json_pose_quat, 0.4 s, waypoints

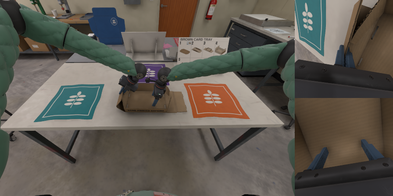R 693 -45 17, 1 27 -96, 100 -2 0, 90. L 697 170 75, 2 60 -80, -1 -80 -60, 2. Base. Head 0 45. Camera 144 -1 587, 70 0 -71, 0 -100 0
{"right": {"position": [0.693, -0.045, 0.017], "rotation": [0.095, -0.708, -0.693, -0.098], "gripper": 0.090}, "left": {"position": [0.697, 0.170, 0.075], "rotation": [0.317, -0.948, 0.008, -0.007], "gripper": 0.002}, "base": [0.000, 0.000, 0.000], "head": [-0.001, 0.784]}

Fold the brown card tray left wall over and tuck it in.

{"right": {"position": [0.693, -0.047, 0.010], "rotation": [0.092, -0.708, -0.694, -0.096]}, "left": {"position": [0.697, 0.173, 0.074], "rotation": [0.278, -0.960, 0.009, -0.002], "gripper": 0.000}, "head": [-0.002, 0.782]}
